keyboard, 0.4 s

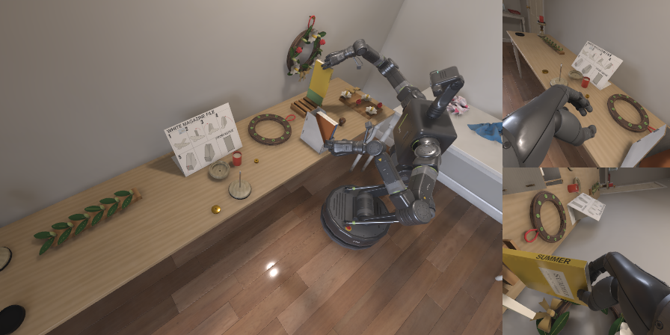R 515 786 1487, -43 70 57, -80 0 -60, 10, tips 16 34 124, 24 59 126, 6 59 125, -10 42 57, -22 41 52. L 438 845 849, -17 62 77, 98 0 22, 24, tips 15 -27 124, 24 -66 126, 7 -67 126, -10 -40 66, -21 -39 59. Base. Camera 1961, 3 78 62, 100 -4 0

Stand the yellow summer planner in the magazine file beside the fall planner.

R> d19 r39 s80 x10 thumb 0 5 -3 index 0 -1 -1 middle 0 -2 -1 ring 0 1 -1 little 0 1 -1
